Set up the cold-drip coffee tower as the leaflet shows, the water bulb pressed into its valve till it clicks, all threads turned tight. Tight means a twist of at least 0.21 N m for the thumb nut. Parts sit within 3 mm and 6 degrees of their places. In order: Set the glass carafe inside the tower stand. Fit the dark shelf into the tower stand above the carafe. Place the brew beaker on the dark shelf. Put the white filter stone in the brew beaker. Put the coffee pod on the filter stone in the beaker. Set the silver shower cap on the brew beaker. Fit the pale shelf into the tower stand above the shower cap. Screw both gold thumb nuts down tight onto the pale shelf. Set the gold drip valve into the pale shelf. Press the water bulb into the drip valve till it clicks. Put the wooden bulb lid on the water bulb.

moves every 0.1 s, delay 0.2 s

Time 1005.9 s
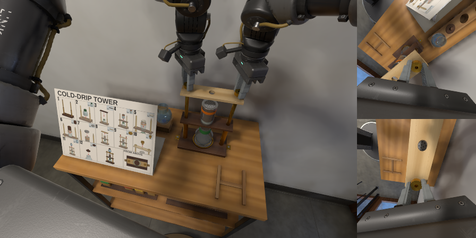C550 R549595356500600500505500600025e570511295 L508595366500600500480500598025e453506340 E521549

R500500500500560500500 L501499499500560500500e502496498
R500500500501560500500e502507503 L501499499500560500500e500500501
R500500501501560500500e500501501 L500499499500560500500
R500500501501559500500e499500500 L500499499500559500500e500502501
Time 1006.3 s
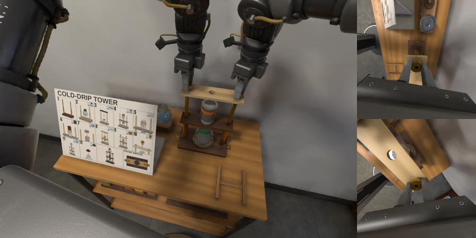C550 R549595355500600500571500570025e571515297 L508595366500600500551500586025e454504339 E521549

R500500501501559500500e499499500 L500499499500559500500
R501500501501560500500e499500500 L500499499500560500500e500501502
R501500501501560499500e500500500 L500500499500560500500
R501500501501560499500e499501501 L500499499500560500500e500502501
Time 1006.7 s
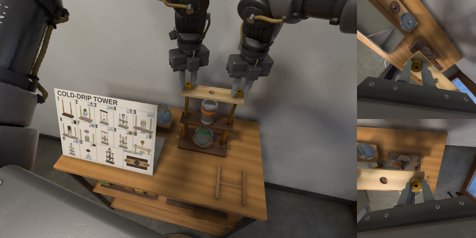C550 R549595355500600500599500485025e572515297 L508595366500600500600500510025e454504339 E521549

R502500501501560500500e500500501 L500500499500560500500
R502500501500560500500e499500500 L500499499500560500500e499502501
R502500501500560499500e499499500 L499499499500560500500e499503501
R502500501500561499500e500501499 L499499499500560500500
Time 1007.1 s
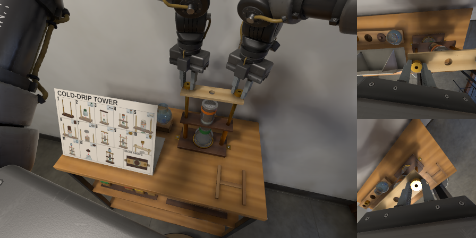C550 R549595355499600500563500423025e572516297 L509595366500600500581500441025e455504339 E521549

R502500500500561499500e500500500 L499499499500560500500e499500500
R503500500500560499500e500499499 L499499499500560500500
R503500500500560499500e500499500 L499499499500560500500e499501501
R503500499500560499500e500499499 L499499499500560500500
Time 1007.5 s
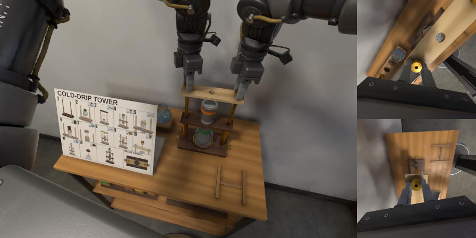C550 R549595356499600500475500403025e571515297 L508595366500600500500500400025e455504338 E521549

R502500499500560499500e500500500 L499499500500559500500e497503502
R502500499500561499500e500501500 L499499500501560500500
R502500499500560499500e500501500 L499499500500560500500
R502500498500556500500e502501500 L499500500500557500500
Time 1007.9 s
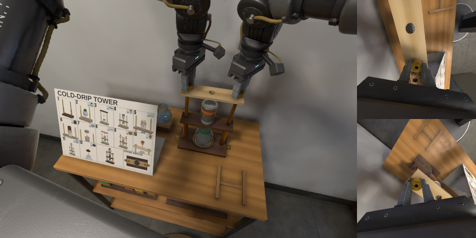C550 R549595356499600500417500445025e571515297 L508595365500600500433500426025e455504338 E521549

R502500498500537500500 L500499500501537500500
hold
R501500498 L500499500500503500500
hold
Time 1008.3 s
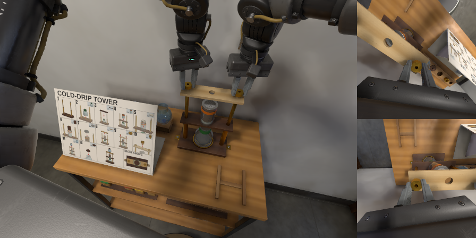C550 R549595356499600500400499506025e572516297 L508595365500600500402500481025e456501336 E521549

hold
hold
R501500498500500500513 L500499500500499500513
hold
hold
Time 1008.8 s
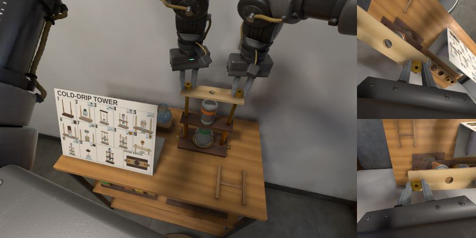C550 R549595356500600500400500506025e572516297 L508595365500600500402500481026e456501336 E521549

hold
hold
hold
R499500501500487499500 L499501500500488500500
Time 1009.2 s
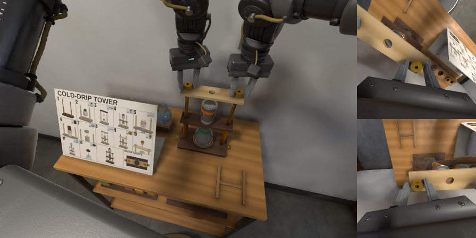C550 R549595356500600500400500506038e572516298 L508595366500600500402500481038e456501337 E521549

R500500500500465499500 L500500500501465500500
R500500500500448500500e495487495 L500500500500448500500
R500499500499441500500 L500499500500441500500
R500499499499440500500 L500500499500440500500
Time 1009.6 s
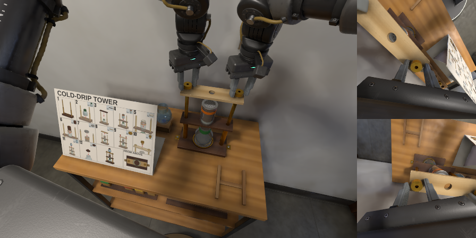C550 R549595356500600500406500466038e571514296 L508595366500600500417500444038e455503338 E521549

R500499500500440500500e499494497 L500500499500440500500
R500500500500441500500e502499499 L500500500500441500500
R500500500500441500500 L500500500500441500500
R501500500500440500500e500499500 L500500500500440500500e499505503
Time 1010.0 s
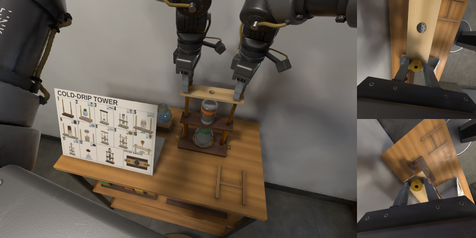C550 R549595356500600500462500407038e570511295 L508595366500600500486500401038e453508341 E521549

R500499500500440500500e501501500 L500500500500440500500
R500500499500440500500e501502501 L500500499500440500500e501499499
R500500500500440500500e500500500 L500500499500440500500
R500500500500441500500e500500500 L500499499500441500500e501497499
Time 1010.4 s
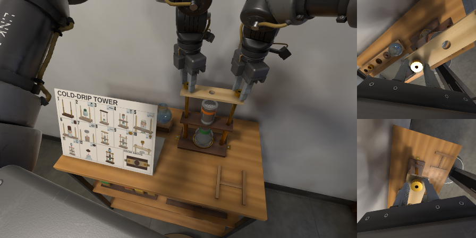C550 R549595356500600500544500410038e570510295 L508595366500600500565500424038e452510342 E521549

R500500500500441500500e500499500 L500500500500440500500
R500500499500440500500e500499500 L500500500500440500500e502498499
R500499500500440500500e500500500 L500500500500440500500e501499500
R500500500500440500500e500501501 L500500499500440500500e501499500
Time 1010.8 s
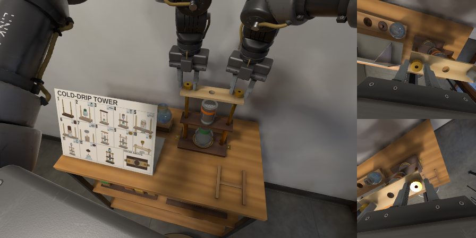C550 R549595356500600500592500462038e569510295 L508595366500600500599500486038e452510342 E521549

R500500500500440500500e500500500 L500500499500440500500e500501500
R500500500500440500500e500499500 L500500500500440500500e500500500
R500500500500440500500e500499499 L500499500500440500500e501500500
R500500499500440500500e500499500 L500499500500441500500e501500500
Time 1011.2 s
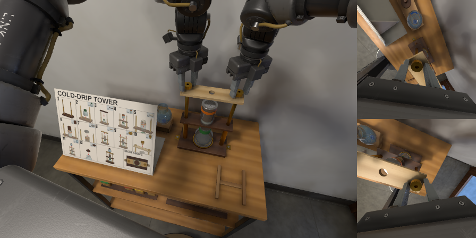C550 R549595356500600500590500543038e569510295 L508595366500600500577500564038e452510342 E521549

R500500499500440500500e500500500 L500500500500440500500e501500500
R500499500500440500500e500501500 L500500500500440500500e500499500
R500500500500440500500e500502501 L500500500500440500500e500499499
R500500500500439500500 L500500500500439500500e500499499
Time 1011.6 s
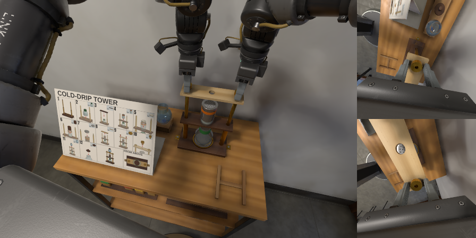C550 R549595356500600500519500598038e570510295 L508595366500600500494500600038e452510342 E521549

R500500500500440500500 L500500500500440500500e500500500
R500499499500452500500 L500500499500452500500
R500499499500475500500 L500500499500475500500
hold
